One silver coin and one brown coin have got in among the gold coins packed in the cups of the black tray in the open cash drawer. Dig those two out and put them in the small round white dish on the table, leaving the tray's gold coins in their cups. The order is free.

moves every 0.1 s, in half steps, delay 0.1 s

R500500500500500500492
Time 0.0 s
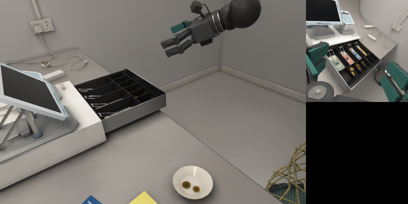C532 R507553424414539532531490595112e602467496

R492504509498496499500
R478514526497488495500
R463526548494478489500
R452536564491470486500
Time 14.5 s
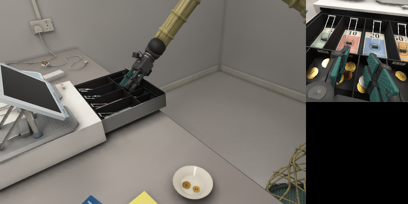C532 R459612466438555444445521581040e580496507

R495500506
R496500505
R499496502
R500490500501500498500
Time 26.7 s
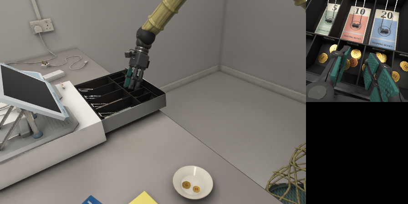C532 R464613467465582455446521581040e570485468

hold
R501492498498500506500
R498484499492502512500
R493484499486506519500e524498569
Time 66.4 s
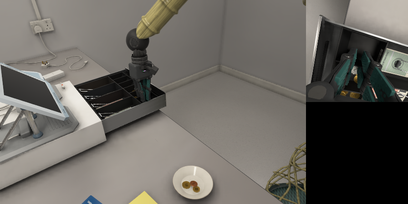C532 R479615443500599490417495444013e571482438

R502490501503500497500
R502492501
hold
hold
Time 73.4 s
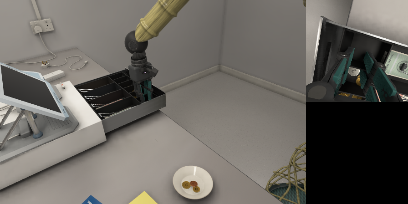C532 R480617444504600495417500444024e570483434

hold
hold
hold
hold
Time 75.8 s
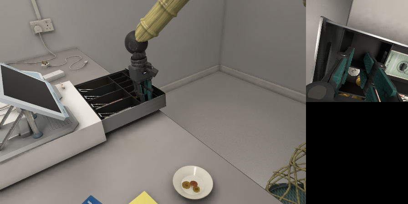C532 R480617444504600495417500444024e570483434

R500494500
R500486500
R500472500
R501458498
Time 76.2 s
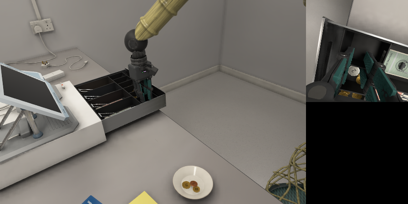C532 R480615444504600495417500444024e570483434

R501448498
R501446496497502500500e522474514
R511454470492510501500e526470528
R521464443487520499500e529468515
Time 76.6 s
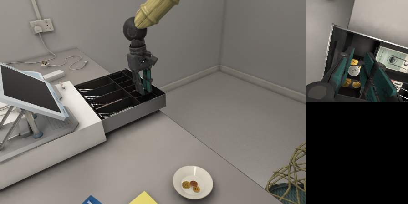C532 R480604442503600493416499446024e575478435

R528474423483526498500e528472498
R531484413480528498500
R533492411480528501500
R533496411480528501500
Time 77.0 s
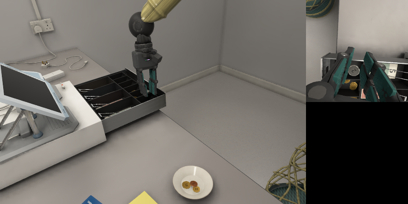C532 R486599425501598480407494464024e581471435

R534500410479530500500
R531502410479530500500
R531504413479528500500
R533506411479528500500
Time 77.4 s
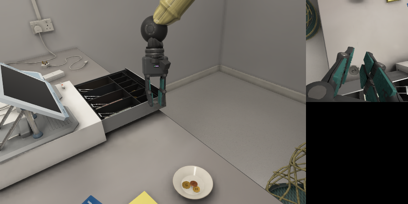C532 R493599405495594467401490487024e587467432

R534510410479530500500
R533514411480530501500
R531516413480528501500
R531516413480528501500
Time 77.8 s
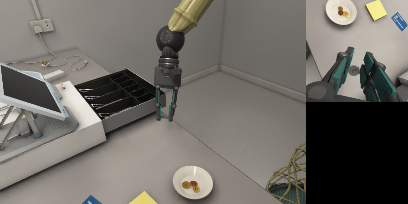C532 R501601386485588455401489510024e590464433

R531520413479530500500
R531522413479528500500
R532526416480528501500
R530530420480528501500
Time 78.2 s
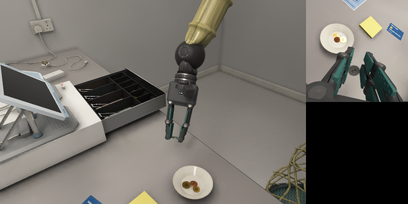C532 R507605366475581447406492533024e586466439

R528532429483524501500
R523532440484522500500e411618622
R521528443484520500500e419620592
R517524451486518501500e432612565
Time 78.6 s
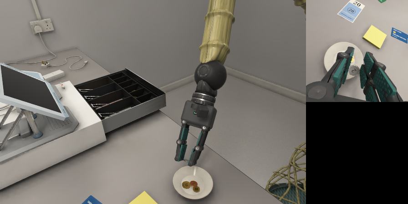C532 R513612351464575444414497551024e570484462

R513522464489514501500e449594543
R507514483493508502500
hold
R501500498
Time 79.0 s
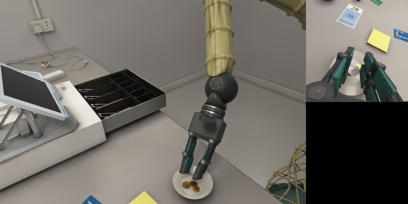C532 R515615345459571442419500558024e560502472

hold
hold
R497512497
R495522493
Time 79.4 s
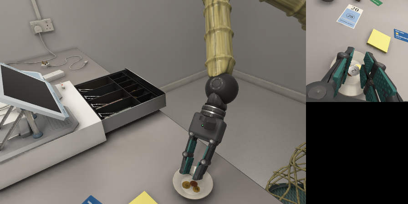C532 R515615345459570442418500558024e560503472

R495528490
R495528490
R497522492
R497514495
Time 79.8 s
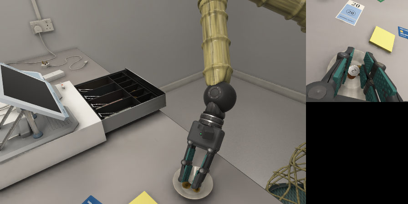C532 R514621343459571442418500558024e556509471

R498510499
hold
R499502502
hold
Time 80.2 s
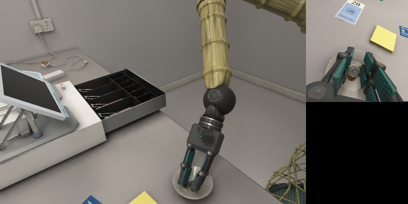C532 R514623342459570442418500558024e555511471

hold
R500500500500500500524
hold
hold
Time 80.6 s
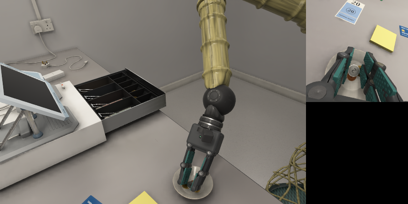C532 R513623343459571442418500558031e555511471

hold
R500488500
R503468503
R508444509
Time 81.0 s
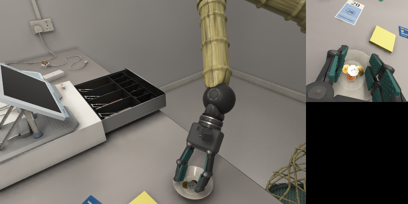C532 R513621343459571442419500558048e555510471

R513424519
R519416527
R523416531
R523424531
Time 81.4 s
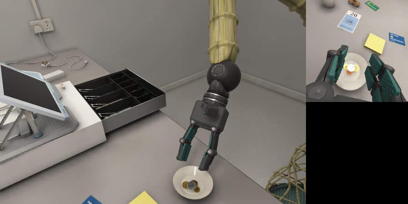C532 R517604347459570442419500558048e565494473

R519438527e565420496
R512460516e548442491
R505482507e522474493
hold
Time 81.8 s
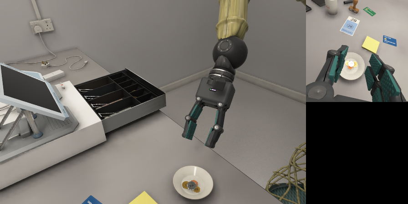C532 R521593352459570442418500558048e578478474

hold
hold
hold
hold
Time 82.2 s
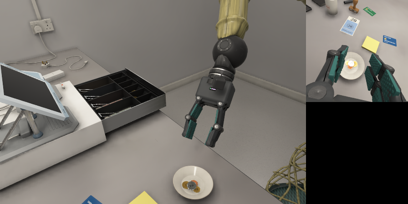C532 R521593352459571442418500558048e579477473

hold
hold
hold
hold
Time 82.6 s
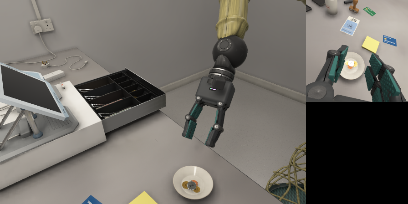C532 R521593352459571442418500558048e579477473

hold
hold
hold
hold
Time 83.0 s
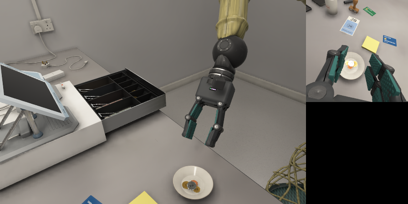C532 R521593352459571442418500558048e579477473

done
